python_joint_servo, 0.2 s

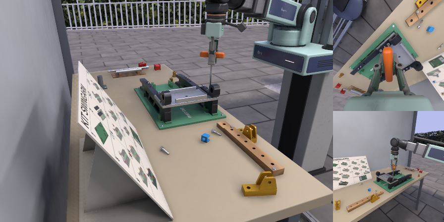R joints -20 102 46 46 -1 -101 -120, 562 183 1014, 2 -1 -100, 64 77 0, 16. Torso joints 642. Base. Camera 1010 989 1237, -28 -86 -43, -95 32 -3
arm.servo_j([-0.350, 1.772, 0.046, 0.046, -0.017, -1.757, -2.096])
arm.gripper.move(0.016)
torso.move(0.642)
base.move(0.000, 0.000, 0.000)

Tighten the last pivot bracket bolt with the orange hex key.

arm.servo_j([-0.346, 1.771, 0.045, 0.045, -0.012, -1.753, -2.391])
arm.gripper.move(0.000)
